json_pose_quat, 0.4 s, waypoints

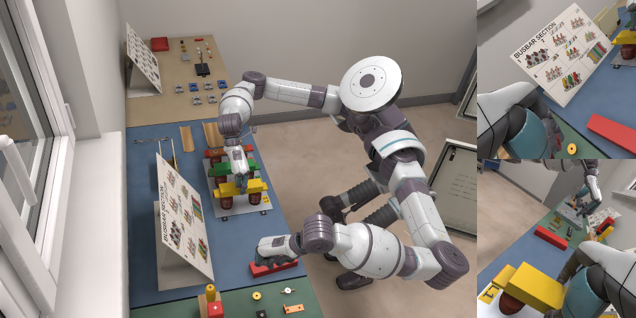R 720 131 109, 0 8 -100, 2 100 8, 25, tips 21 26 153, 22 88 154, 9 55 79. L 715 550 166, 0 0 -100, -91 42 0, 0, tips 30 -55 100, 26 -59 154, 8 -55 93. Base. Camera 988 1241 1262, -17 -73 -66, -98 21 2
{"right": {"position": [0.720, 0.131, 0.109], "rotation": [0.002, 0.011, 0.999, 0.039], "gripper": 0.025, "thumb": [0.021, 0.026, 0.153], "index": [0.022, 0.088, 0.154], "middle": [0.009, 0.055, 0.079]}, "left": {"position": [0.715, 0.550, 0.166], "rotation": [0.001, -0.540, 0.842, 0.000], "gripper": 0.000, "thumb": [0.030, -0.055, 0.100], "index": [0.026, -0.059, 0.154], "middle": [0.008, -0.055, 0.093]}, "base": [0.000, 0.000, 0.000]}

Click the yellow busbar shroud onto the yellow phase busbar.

{"right": {"position": [0.720, 0.131, 0.095], "rotation": [0.000, 0.012, 0.999, 0.037], "gripper": 0.010, "thumb": [0.024, 0.054, 0.146], "index": [0.027, 0.060, 0.146]}, "left": {"position": [0.716, 0.549, 0.164]}, "base": [0.000, 0.000, 0.001]}
